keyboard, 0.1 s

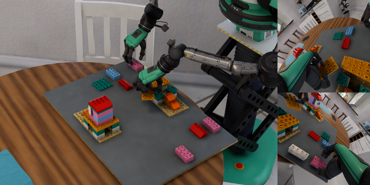R -4 1107 1640, 0 100 0, -80 0 -60, 40, tips 15 19 124, 24 74 125, 6 74 126, -10 40 66, -21 39 59. L 44 1070 1363, 0 100 0, 100 0 0, 20, tips 17 -23 107, 17 -70 108, 6 -45 64, -10 -42 57, -22 -41 52. Base. Camera 1162, 1 62 79, 100 -1 0

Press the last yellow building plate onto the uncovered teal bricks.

R> x1 L> d10 r4 w7 e8 x15 thumb 0 -1 0 index 0 1 0
